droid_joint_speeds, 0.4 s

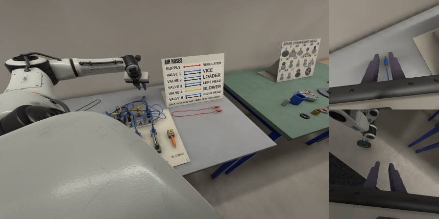R joints 103 107 -86 109 113 -105 99, 270 -461 195, 0 34 -94, 100 0 0, 27. L joints 20 89 -30 100 58 -64 -116, 465 609 88, 38 37 -85, 69 -72 0, 27. Torso joints 340. Base. Head 45 45. Camera 128 58 511, 50 50 -71, 71 -71 0

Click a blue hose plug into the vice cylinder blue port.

[0.00, 0.00, 0.00, 0.00, 0.00, 0.00, 0.00, 0.79, 0.00, -0.12, -0.01, -0.16, 0.05, 0.04, -0.19, 0.79, 0.000, 0.000, 0.000, 0.000, 0.00, 0.00]
